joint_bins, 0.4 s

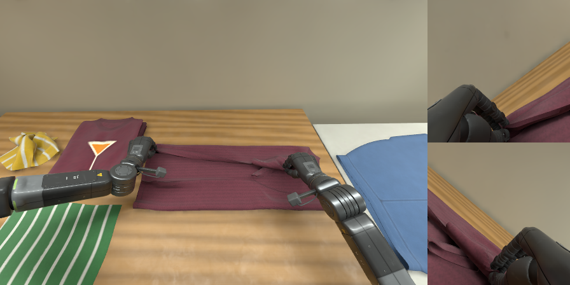R joints -9 33 -2 126 -164 44 -162, 443 -262 843, 47 7 -88, 87 13 48, 0, tips 14 36 125, 20 51 126, 4 49 127, -12 47 122, -28 49 109. L joints 68 56 -104 110 -21 -58 110, 538 244 831, 56 0 -83, -83 0 -56, 0, tips 15 -36 125, 23 -51 126, 4 -50 126, -12 -47 122, -28 -49 109. Torso joints 284. Base. Head 0 46. Camera 94 0 1372, 66 0 -75, 0 -100 0

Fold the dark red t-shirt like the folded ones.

128 128 128 128 128 127 128 0 128 128 128 128 128 128 128 128 128 128 128 128 128 128 128 128 128 128 128 128 128 128 0 128 128 128 128 128 128 128 128 128 128 128 128 128 128 128 128 128 128 128 128 128
